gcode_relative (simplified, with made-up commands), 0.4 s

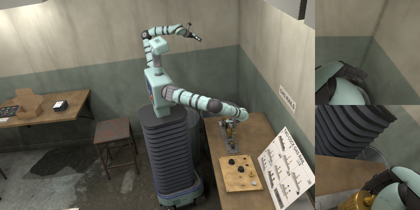R 391 -327 79, -2 0 -100, -36 93 0, 31, tips 12 15 105, 19 58 106, 3 59 105. L 426 238 598, 65 -55 -53, -41 -84 36, 81, tips 13 10 103, 18 -89 104, 3 -89 105. Base. Camera -292 -1665 1287, 12 84 -53, 96 -24 -16

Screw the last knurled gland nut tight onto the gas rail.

T1 G91 G1 X0.9 Y0.0 Z-0.3 A-0.2 B-0.2 C-46.5 S15.7
T2 G91 G1 X0.1 Y0.4 Z-0.3
